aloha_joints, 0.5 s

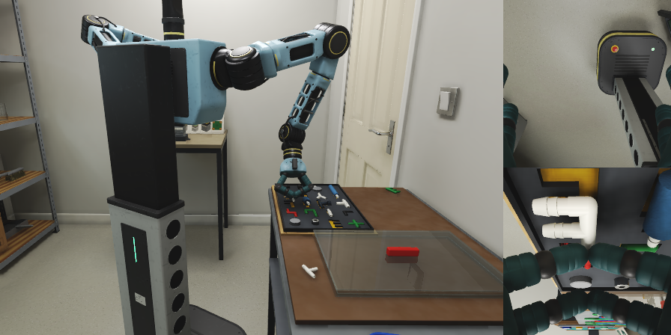R joints -60 143 -5 133 -92 41 -55, 156 -364 49, -45 -26 -85, 51 -86 0, 0, tips 19 -7 110, 19 8 110, -19 6 108, -19 -6 108. L joints -9 121 14 127 -63 75 -51, 368 300 294, 0 0 -100, 0 -100 0, 112, tips 19 66 131, 19 -66 131, -19 -66 131, -19 66 131. Torso joints 794. Base. Camera -708 -707 430, 83 48 -29, 50 -87 1
[-0.162, 2.106, 0.246, 2.210, -1.104, 1.307, -0.884, 1.00, 0.019, 0.066, 0.131, 0.019, -0.066, 0.131, -0.019, -0.066, 0.131, -0.019, 0.066, 0.131, -1.047, 2.490, -0.080, 2.321, -1.614, 0.723, -0.953, 0.00, 0.019, -0.007, 0.110, 0.019, 0.008, 0.110, -0.019, 0.006, 0.108, -0.019, -0.006, 0.108, 0.794, 0.000, 0.000, 0.000]

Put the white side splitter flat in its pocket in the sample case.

[-0.161, 2.105, 0.245, 2.211, -1.104, 1.308, -0.884, 1.00, 0.019, 0.066, 0.131, 0.019, -0.066, 0.131, -0.019, -0.066, 0.131, -0.019, 0.066, 0.131, -1.150, 2.417, 0.013, 2.249, -1.627, 0.822, -0.962, 0.00, 0.019, -0.004, 0.107, 0.019, 0.003, 0.106, -0.019, 0.003, 0.106, -0.019, -0.003, 0.106, 0.794, 0.000, 0.000, 0.000]
